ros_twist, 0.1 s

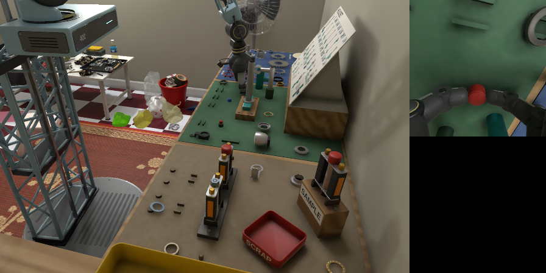R 657 429 770, 17 4 -98, -1 100 4, 22, tips 0 -25 157, 30 114 166, 0 20 160, -30 106 171. Base. Camera 634 -916 1359, -10 84 -54, 99 12 0

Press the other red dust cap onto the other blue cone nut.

twist: {linear: {x: -0.008, y: -0.018, z: 0.103}, angular: {x: 0.00, y: 0.00, z: 0.00}}
gripper: {position: 0.008}
thumb: {thumb_x: 0.000, thumb_y: 0.000, thumb_z: 0.000}
index: {index_x: 0.000, index_y: 0.000, index_z: 0.000}
middle: {middle_x: 0.000, middle_y: 0.000, middle_z: 0.000}
ring: {ring_x: 0.000, ring_y: -0.054, ring_z: 0.029}
cmd_vel: {linear: {x: 0.000, y: 0.000}, angular: {z: 0.00}}
